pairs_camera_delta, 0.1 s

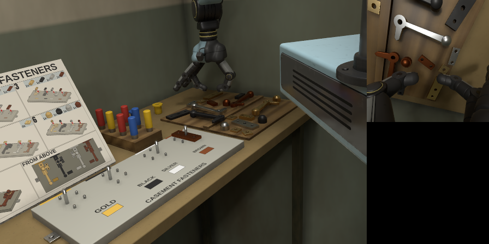R 101 -112 1237, 9 93 35, -89 -8 45, 36, tips 0 -31 158, 30 124 157, 0 28 160, -30 122 160. Base. Camera 401, -11 -93 -35

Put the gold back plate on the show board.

position x=+5 y=-12 z=+48 rotation rx=+1.7 ry=+10.4 rz=+3.2 grip=-1 thumb thumb_x=+0 thumb_y=+1 thumb_z=+0 index index_x=+0 index_y=-1 index_z=+1 middle middle_x=+0 middle_y=+0 middle_z=+0 ring ring_x=+0 ring_y=+4 ring_z=-4 | base forward=+0 left=+0 turn_left=+0.0
